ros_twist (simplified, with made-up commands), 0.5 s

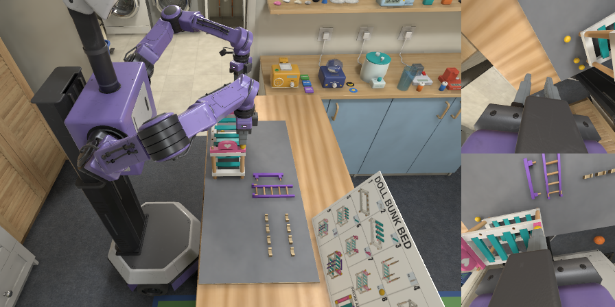R 475 -64 215, 0 0 -100, -1 -100 0, 0. L 480 320 190, 0 -1 -100, -66 -75 1, 30. Base. Camera 433 -801 926, 0 69 -72, 100 -1 -1

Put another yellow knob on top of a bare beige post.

right_twist: {linear: {x: 0.000, y: -0.015, z: 0.028}, angular: {x: 0.00, y: 0.00, z: 0.00}}
right_gripper: {position: 0.000}
left_twist: {linear: {x: 0.001, y: -0.018, z: -0.019}, angular: {x: -0.06, y: -0.04, z: -0.11}}
left_gripper: {position: 0.031}
cmd_vel: {linear: {x: 0.000, y: 0.000}, angular: {z: 0.000}}
